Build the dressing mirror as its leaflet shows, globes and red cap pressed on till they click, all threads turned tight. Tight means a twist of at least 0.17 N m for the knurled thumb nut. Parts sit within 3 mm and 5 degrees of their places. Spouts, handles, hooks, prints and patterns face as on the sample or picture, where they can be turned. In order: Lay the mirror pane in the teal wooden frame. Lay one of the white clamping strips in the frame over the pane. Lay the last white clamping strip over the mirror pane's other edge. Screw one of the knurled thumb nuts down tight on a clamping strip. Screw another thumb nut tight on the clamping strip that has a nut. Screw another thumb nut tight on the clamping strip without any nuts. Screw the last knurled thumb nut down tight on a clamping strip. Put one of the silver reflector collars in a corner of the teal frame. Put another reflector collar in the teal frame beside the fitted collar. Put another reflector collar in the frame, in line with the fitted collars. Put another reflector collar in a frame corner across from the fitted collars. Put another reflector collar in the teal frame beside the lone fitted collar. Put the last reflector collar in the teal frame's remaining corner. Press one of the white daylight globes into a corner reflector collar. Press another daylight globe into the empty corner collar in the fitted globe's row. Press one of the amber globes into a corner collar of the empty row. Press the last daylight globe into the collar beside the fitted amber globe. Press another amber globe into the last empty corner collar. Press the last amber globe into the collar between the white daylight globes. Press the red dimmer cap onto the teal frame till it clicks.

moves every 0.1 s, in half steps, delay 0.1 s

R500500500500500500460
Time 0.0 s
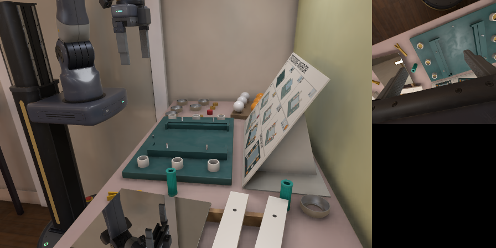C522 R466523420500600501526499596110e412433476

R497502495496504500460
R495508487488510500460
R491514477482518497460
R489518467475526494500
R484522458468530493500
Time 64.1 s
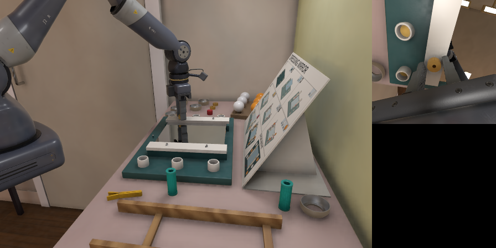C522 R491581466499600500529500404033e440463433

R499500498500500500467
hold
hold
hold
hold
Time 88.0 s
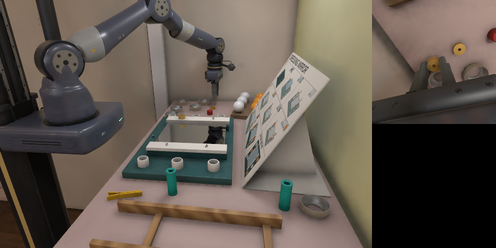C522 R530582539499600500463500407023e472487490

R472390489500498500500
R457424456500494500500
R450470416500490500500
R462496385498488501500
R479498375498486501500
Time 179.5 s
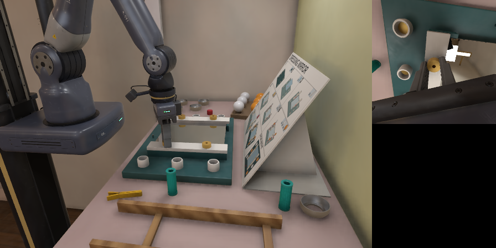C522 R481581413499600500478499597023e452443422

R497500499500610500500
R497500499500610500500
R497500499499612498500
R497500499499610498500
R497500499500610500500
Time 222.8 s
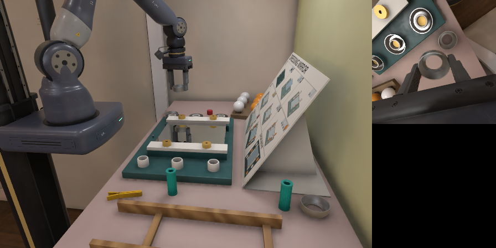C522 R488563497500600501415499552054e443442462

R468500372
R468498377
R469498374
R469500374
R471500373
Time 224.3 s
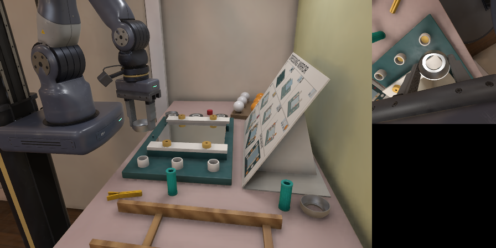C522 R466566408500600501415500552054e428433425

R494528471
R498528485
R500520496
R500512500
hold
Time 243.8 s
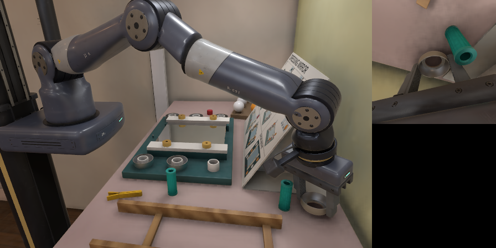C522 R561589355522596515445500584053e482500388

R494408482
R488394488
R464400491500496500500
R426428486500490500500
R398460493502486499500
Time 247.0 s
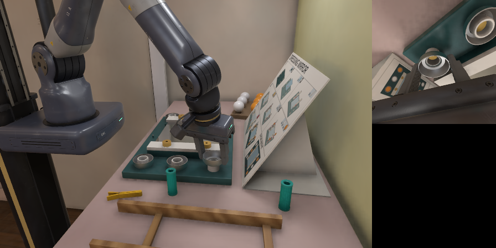C522 R513584393514596524415499553053e463457402

R498518501
R498510501
hold
hold
R498498501500500500511
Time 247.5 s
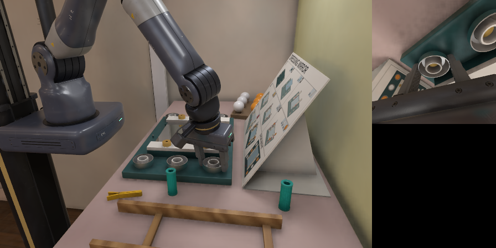C522 R512588393514596524415499553053e465460401

hold
hold
hold
R499496498
R499476498
R499452503
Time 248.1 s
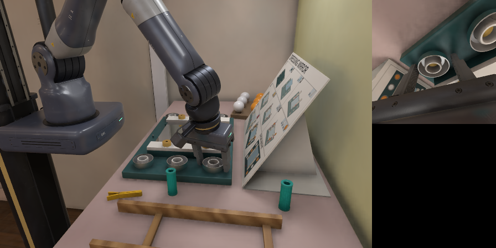C522 R512588393514596524415499553064e465460401

R501430513498496501500
R503422528498492501500
R509432567497486502500
R515454603494478501500
R519474621492474502500
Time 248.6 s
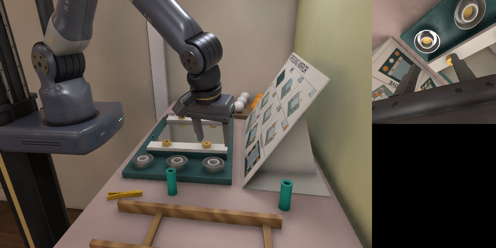C522 R514571400512597523412500548064e457450410

R519486626492472502500
R522494627492472502500
R526496625492472502500
R531498621492472502500
R535498621491472501500
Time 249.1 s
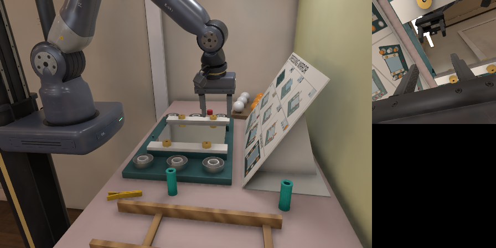C522 R519567433505598517403500524064e460447430

R541498620493472500500
R545498615493472500500
R550498610493474500500
R550496603493474500500
R550496596493476500500
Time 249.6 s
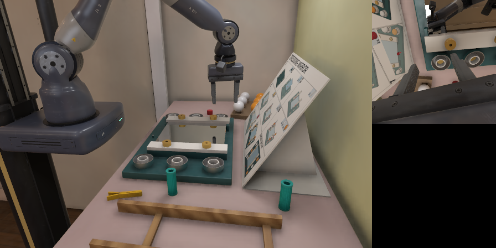C522 R531567465500600509400500498064e467454447

R549498585495478499500
R544498574497480499500
R537498566497482499500
R531500556496486498500
R526500547496488498500
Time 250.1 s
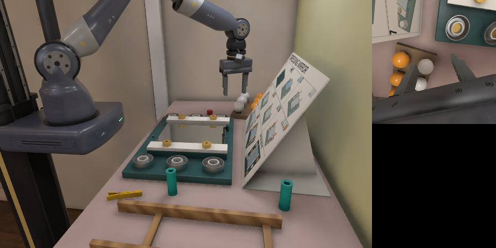C522 R543567488499600503403499477064e475466460

R524500539497490499500
R518502531497492499500
R511504519
R504506511500496500500
hold
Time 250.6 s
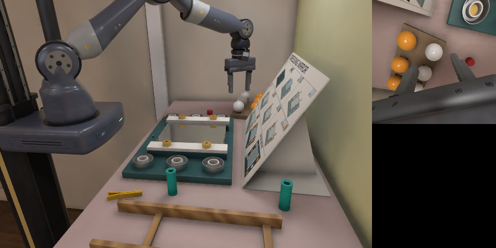C522 R549568498499600500405499469064e479474467

hold
hold
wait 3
R498498497
hold
hold
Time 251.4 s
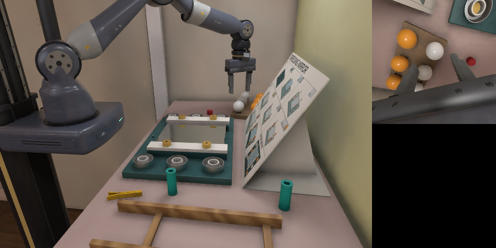C522 R549569499499600500405499468064e479475467

hold
R496516498499500498494
R495536496
R495550496
R496554498
R496552498
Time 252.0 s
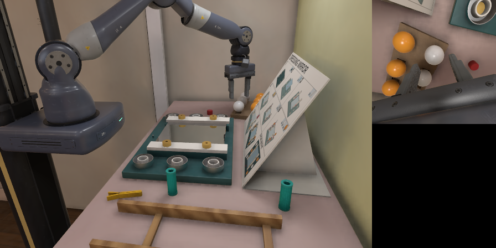C522 R549574498500600500405499468058e481477468

R497540499
R497528499
R499516498
R499508498
hold
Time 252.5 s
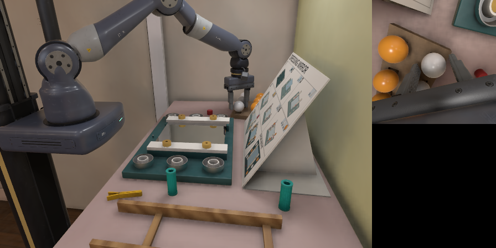C522 R549586498499600500405499468058e483483469

hold
hold
R497498499500500500460
R497498499500500500460
R499498498502500499460
R499498498502500499460
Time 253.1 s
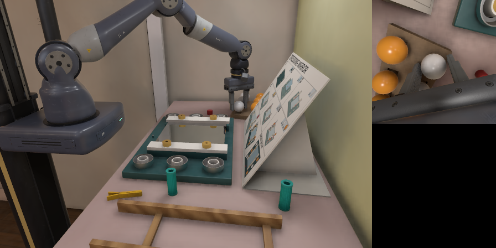C522 R549586498499600500405499468046e483483469

R499498498500500500490
R497498499500500500490
R497486499500500500490
R497466499
R497442499
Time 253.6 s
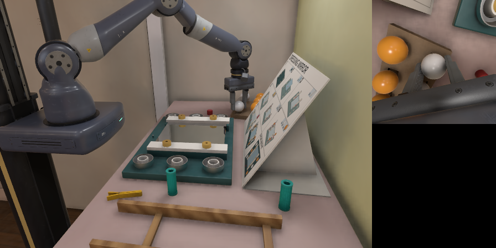C522 R549586498500600500405500468042e483482468

R496422498
R497402495
R498392489
R484406473
R455442448
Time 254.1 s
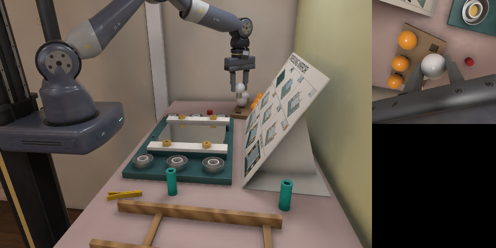C522 R549564497500600500405500468041e478472466

R422474444
R396492462
R381498480
R374500489
R380500490
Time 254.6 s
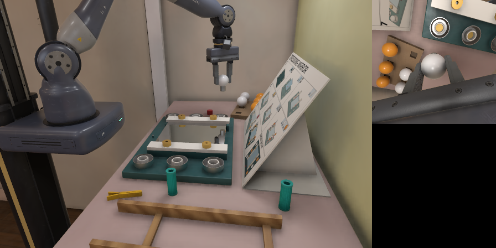C522 R528556487500600500405500468041e462452459

R385500492
R394502494
R404504495
R415508495
R424514494501500502500
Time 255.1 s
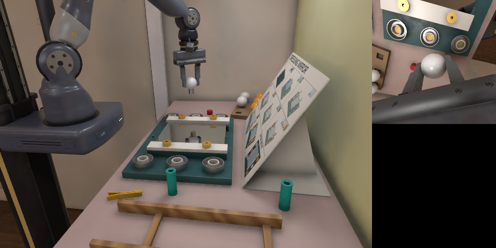C522 R501557485500600500405500468041e444440456

R440520496
R451526496
R466530497
R480530498
R493526500
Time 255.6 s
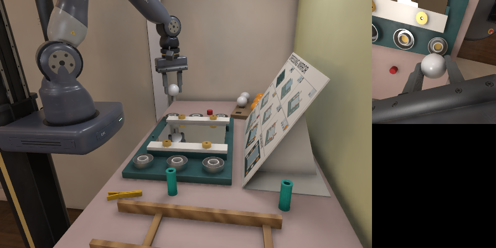C522 R483563484500600500405500469041e439438456

R497520499
R499512498
R499504498
hold
hold
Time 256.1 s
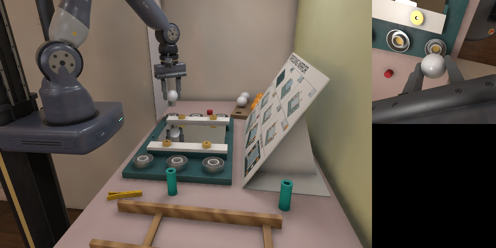C522 R482568484499600500405499469041e442440458

hold
hold
R501500497
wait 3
R495516499
R491532496
R492538495
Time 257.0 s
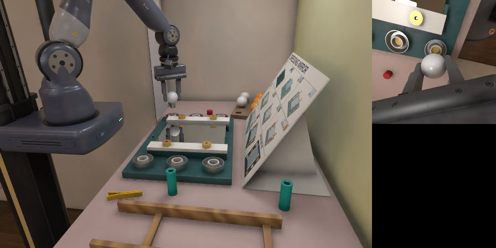C522 R482570484499600500405499469041e443440458

R495532496
R496526498
R499520498
R499518498
R499520498
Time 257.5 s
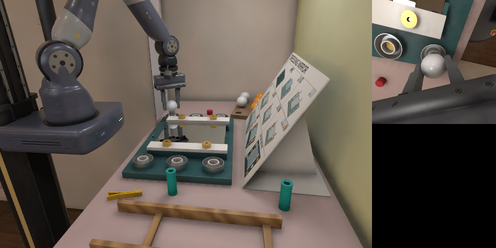C522 R481578483499600500405499469041e448444462

R499522498
R500522500
R500526500
R500530500
R500530500
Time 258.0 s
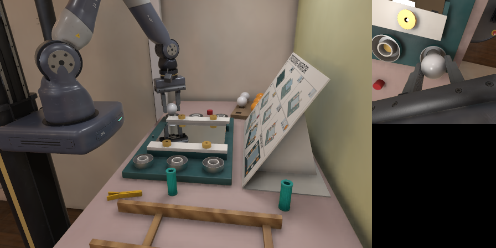C522 R481580483500600500405500469041e450446463

hold
R500520500
R498512501
R498510501
hold
hold
